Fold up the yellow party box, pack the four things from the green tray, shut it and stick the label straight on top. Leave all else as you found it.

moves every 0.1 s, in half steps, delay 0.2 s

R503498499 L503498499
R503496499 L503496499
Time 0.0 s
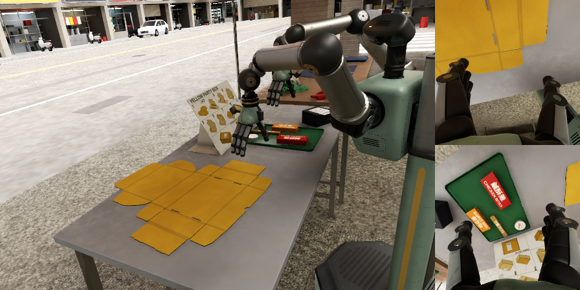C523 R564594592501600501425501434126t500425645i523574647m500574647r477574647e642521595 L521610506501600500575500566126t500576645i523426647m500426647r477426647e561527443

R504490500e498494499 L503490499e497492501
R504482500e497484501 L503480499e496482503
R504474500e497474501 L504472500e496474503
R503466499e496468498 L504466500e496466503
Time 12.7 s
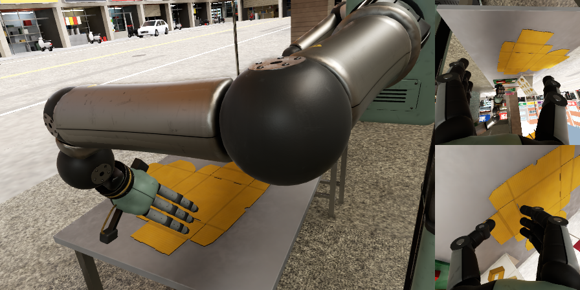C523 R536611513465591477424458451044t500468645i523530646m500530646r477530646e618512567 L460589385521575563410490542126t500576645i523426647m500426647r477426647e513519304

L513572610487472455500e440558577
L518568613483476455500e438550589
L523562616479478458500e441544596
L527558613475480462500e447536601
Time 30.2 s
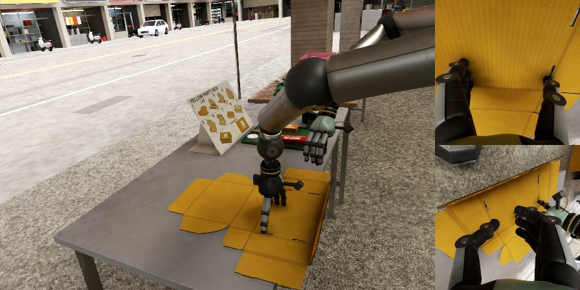C523 R570618483468582453453443432027t500477644i523521647m500522646r477522646e653524545 L530648451501600502460502409126t500576645i523426646m500426647r477426647e541533390

R449528584494482503500m500502501r500502501
R443538572496488503500
R436548562496492503500
R429556553496496503500 Lt500497501
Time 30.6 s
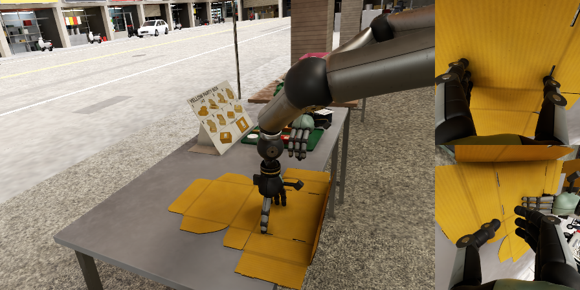C523 R560623503474579445465439429026t500478645i523521647m500521646r477521646e646525543 L530648451501600502460502409126t500576645i523426646m500426646r477426647e541533390

R428562548 Li500504502
R441556535499502502500
R461550523
R480544512
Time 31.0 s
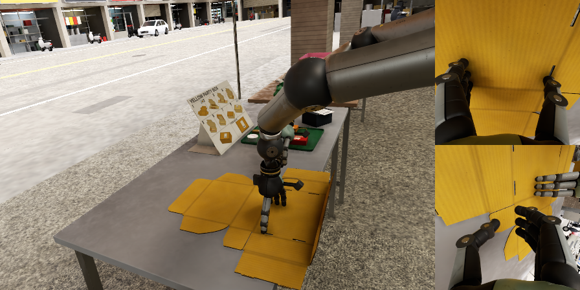C523 R544636514475577441468436430027t500477645i523521647m500522647r477522647e627534533 L530648451501600502460503409126t500576645i523426646m500426646r477426647e541533389

R492538503 Li500505502
R501526498
Lt500496501
R502504496 Li500505503
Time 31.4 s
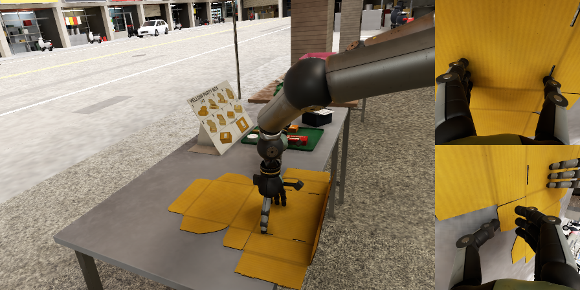C523 R540645517474576441468436431024t500479644i523521647m500522647r477522647e618543523 L530648451501600503460503409126t500576645i523426646m500426646r477426646e541533389

Rt500495502
Lt500496502
R497502494500498500500t500494502 Lm500501501
R487498491500496500500t500493502
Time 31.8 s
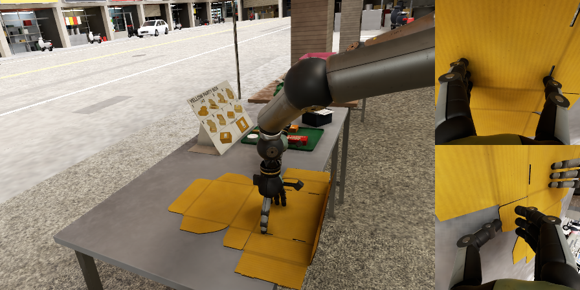C523 R540645517473577442468436430023t500481644i523521647m500522647r477522647e618544523 L530648451501600503460503409126t500576644i523426647m500426646r477426646e541533389

R483496485t500492502 Li500505501
R489498478t500492502
R496500482t500493502
Lt500496502
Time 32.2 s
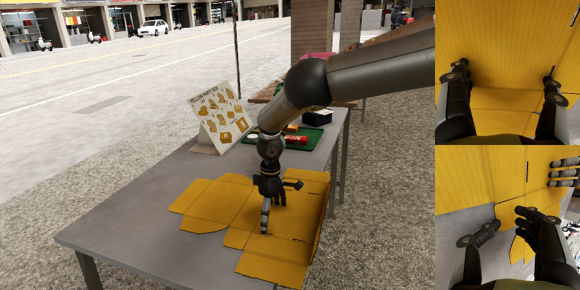C523 R538644516475577441469436430026t500478644i523521647m500522647r477522647e615545520 L530648451501600503460503409126t500576645i523426647m500426647r477426646e541533389

R497490485t500495502
R496472482 Lm500501500
R496458482
R494452481t500503500
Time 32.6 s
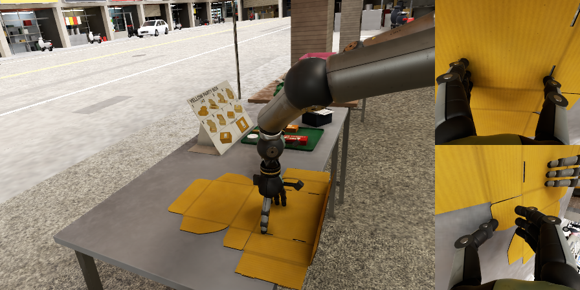C523 R537643514475577442469436429032t500472646i523521647m500522647r477522647e615543521 L530648451501600503460503409126t500576645i523426647m500426647r477426647e541533389

R492452476t500506500
R489456469t500508499
R487460464t500510498 Lt500495503
R485464459i500502500m500502500r500502500e495478504
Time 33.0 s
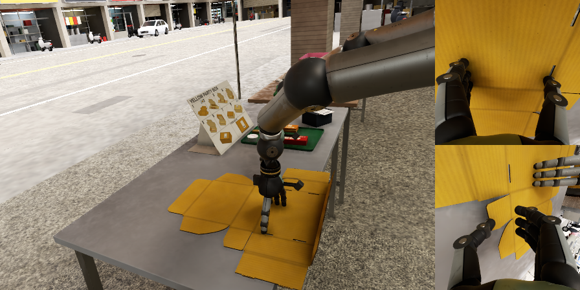C523 R536633512474577442469437429036t500468647i523521647m500522647r477522647e618537526 L530648451501600502460503408126t500576645i523426647m500426647r477426647e541533389

R495480479t500508498i500503500m500503500r500503500
R508498511t500506498
R518524534 Lt500494502
R519544541t500499500 Lt500494502r500499500
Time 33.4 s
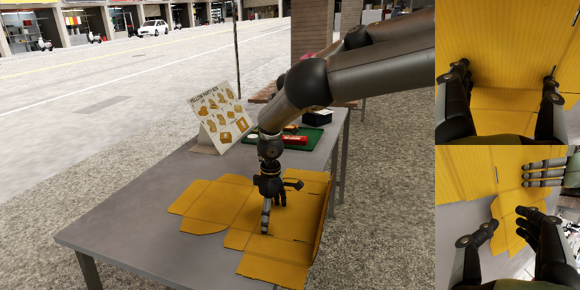C523 R535628508475577442469436429030t500476645i523523647m500523647r477523647e619531528 L530648451501600502460503408126t500577645i523427647m500427647r477427647e541533389

R512560529t500497501 Lt500494502i500503501
R501562516
R496544503t500497500
R498518499 Lt500493502m500499500
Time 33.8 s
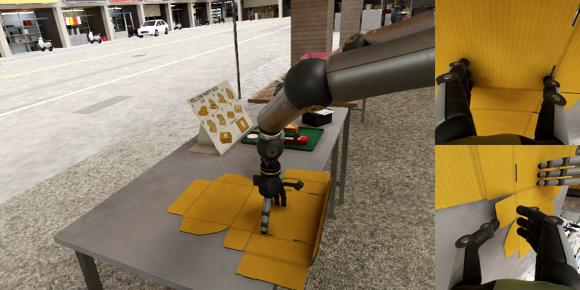C523 R537638516475576441469436430031t500476645i523524647m500524647r477524647e617538525 L530648451501600502460502408126t500576645i523427647m500426647r477426647e541533389

hold
hold
hold
Lm500501500
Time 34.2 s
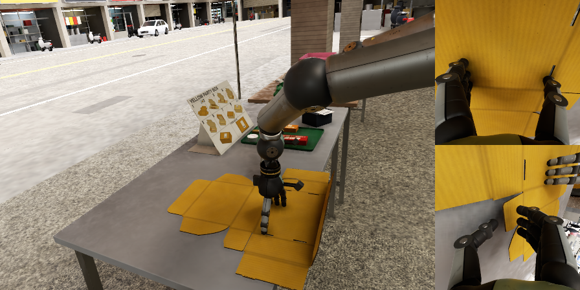C523 R537642516475577441469436430033t500474645i523524647m500524647r477524647e614543520 L530648451501600502460502408126t500576645i523426646m500426647r477425647e541533389

R497498492 L505514498497500501500
R488500471500498500500 L505520498494498503500t500493503r500501500
R478498455 L505524498490498506500i500504502
R477482454504498497500
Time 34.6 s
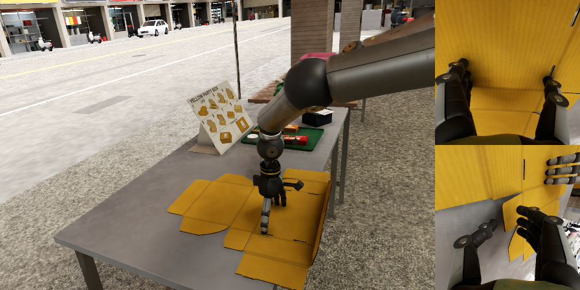C523 R536642515474577441469436430033t500474645i523524647m500524647r477524647e614543520 L530648450501600502461502408126t500576644i523426646m500426646r477425647e541533389

R480468465512498495500t500502500i500498500m500498500r500498500 L506524501491498504500i500505503
R485470472522500491500t500503499m500498499r500498499 Lt500495502m500502501
R489480474531500489500t500509498i500495499m500495499r500495499 L507524499t500496502r500503501
R491486475534500486500t500517494i500492497m500491497r500491497 Lm500502501
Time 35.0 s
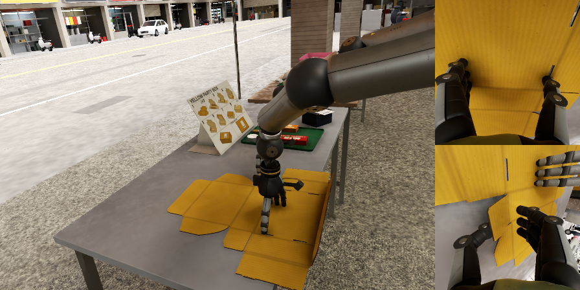C523 R532638506477581446469441425032t500474645i523524647m500524647r477524647e612539519 L529648450501600501461501408126t500574645i523425646m500425646r477425646e542534390

R491488475532500485500t500518493i500491497m500491497r500491497 Li500505502m500502501
R489492474533500484500t500524489i500488496m500488496r500488496 Li500505502
R490496477535498484500t500514494i500493498m500493498r500493498 Lm500502501r500502501
R490496477533498484500t500512494i500494498m500494498r500494498
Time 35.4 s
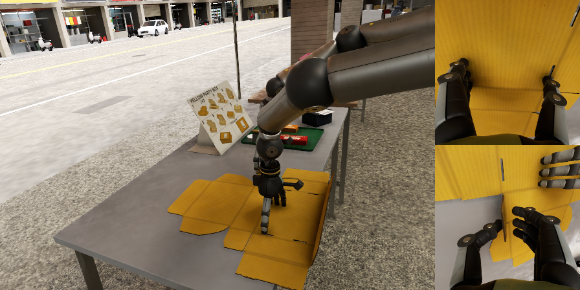C523 R530636502486593467464464414011t500487640i523516644m500515644r477515644e607530517 L530648451501600501461502408126t500575645i523426647m500426646r477426646e542534390

R492498480530500482500t500508495i500495498m500495498r500495498
R495500488525502477500
R496498491519502476500t500513494i500489497m500489497r500489497 Lt500496502i500505502
R496496491510500485500
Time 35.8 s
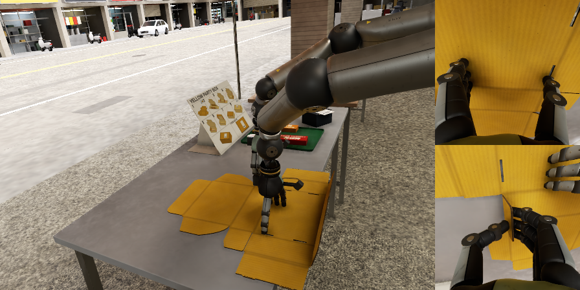C523 R528635498499599490461490408000t500495637i523511643m500511643r477511643e597527504 L530648451501600501461502408126t500575645i523426647m500426647r477426646e542534390

R498496495
Rt500516492i500489496m500489496r500490497
Rt500517491i500488496m500488496r500489497 Lr500503501
Ri500488495r500489496
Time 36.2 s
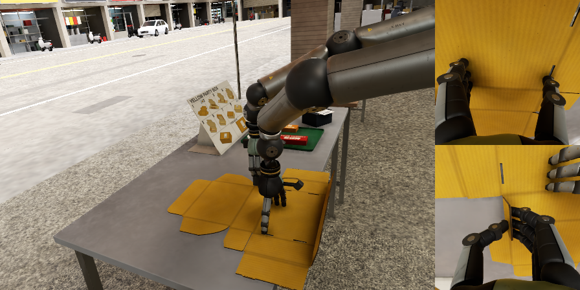C523 R527635496508600497460500408000t500495638i523510644m500510644r477509643e590531487 L530648451501600501461502408126t500575645i523426647m500426647r477426646e542534391

R506500501t500518490i500487494m500487495r500488495 Lt500496501
R522498498503502504500
R533490492504502509500i500486494m500486494r500487495e535478593
R540488489507500517500e552486608
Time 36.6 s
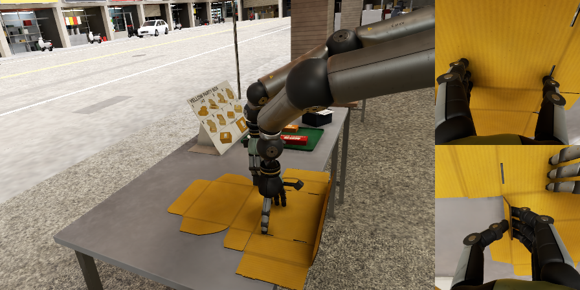C523 R527635497507600497460500408000t500495639i523510645m500510645r477509644e590531488 L530648451501600501461502408126t500575645i523426647m500426647r477426646e542534390

R537488490511500526500e559492603 L505524498r500503502
R533492488513500532500t500519488
R532494485513500532500
R533496484513500532500 Li500506502
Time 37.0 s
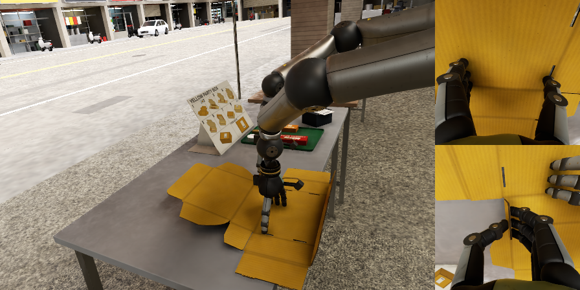C523 R533632495490599505460500408000t500495640i523510645m500509645r477509644e600526510 L530648451501600501460502408126t500575645i523426646m500426646r477426646e542534390

R533500484513500532500
R532502485513498532500
R534504486513498532500t500521488i500485493
R538510484511500531500
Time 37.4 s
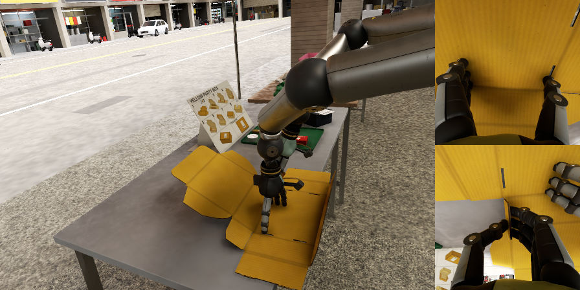C523 R538632493465593515460500408000t500495640i523509645m500509645r477509644e611526522 L530648451501600502460502408126t500575645i523425646m500426646r477426647e542534390

R544516480510500528500 Lt500497502
R544522480504500509500e509516505
R541526483494500486500
R532528487487498468500 Li500506503r500503501
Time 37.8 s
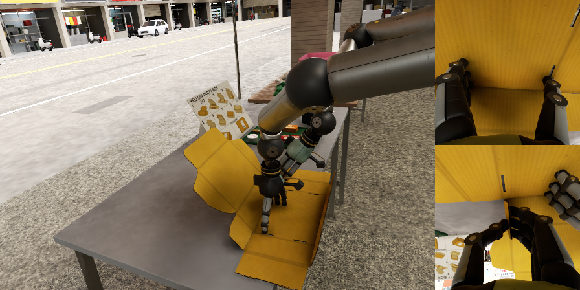C523 R544633490446581523460499408000t500495641i523510646m500509645r477509644e617530527 L530648451501600502460502408126t500576645i523426646m500426646r477426647e542534390

R525530491485498463500 Lm500502501
R522530493485500460500t500520486i500482490m500485493r500489496 Lr500503500
R519532494485500460500 Lt500497501
R514536494486500461500r500491497
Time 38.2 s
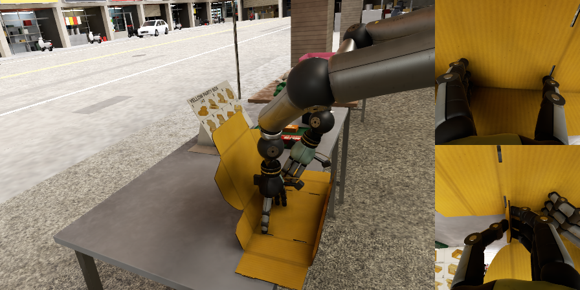C523 R550636488461591516460499408000t500495640i523511647m500509645r477507644e617530527 L530648451501600501460502408126t500575645i523426647m500426647r477426647e542534391

R512540495487500464500 Li500507502
R506542497489500469500
R503542499491500475500t500519489i500479489m500485494 Lt500497500
R501546498491502478500i500482492r500488495 Li500507503
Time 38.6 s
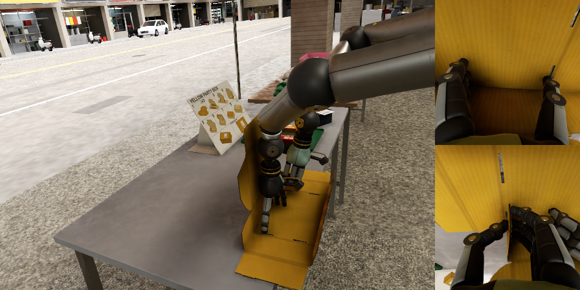C523 R552641486484598507459500409000t500496639i523513647m500510645r477507644e612532522 L530648451501600501460502408126t500575645i523426646m500426647r477426646e542534391

R501552498491502478500e470526457
R503548499491500478500
R503538499491498478500 Lr500502501
R503532499492498476500
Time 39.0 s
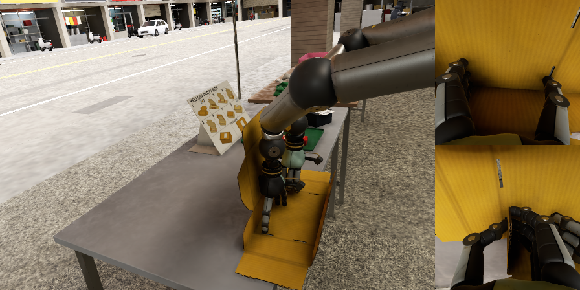C523 R552645486497600500458499409000t500495639i523512646m500509645r477507644e608534517 L530648451500600502461502408126t500575644i523425646m500426647r477427646e542534390

R503530499492498476500 Lt500498502r500502502
R503528499494498481500 Li500508503
hold
Lm500502501
